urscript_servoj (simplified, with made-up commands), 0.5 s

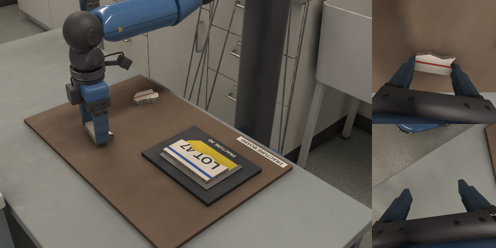R joints -31 16 96 0 -112 31, 461 12 121, 0 0 -100, 0 100 0, 94. L joints 22 25 67 0 -92 -14, 550 401 35, 0 0 -100, -13 99 0, 72. Torso joints 794. Base. Camera 682 1209 595, -33 -76 -57, -92 39 1
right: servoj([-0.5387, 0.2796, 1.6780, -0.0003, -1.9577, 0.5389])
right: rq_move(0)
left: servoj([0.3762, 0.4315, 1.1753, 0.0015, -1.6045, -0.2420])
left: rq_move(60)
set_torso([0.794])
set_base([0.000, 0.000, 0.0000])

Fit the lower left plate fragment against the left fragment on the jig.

right: servoj([-0.5395, 0.2798, 1.6777, -0.0006, -1.9577, 0.5395])
left: servoj([0.4480, 0.3807, 1.3540, 0.0022, -1.7373, 0.1522])
left: rq_move(96)
set_base([0.000, 0.000, 0.0001])
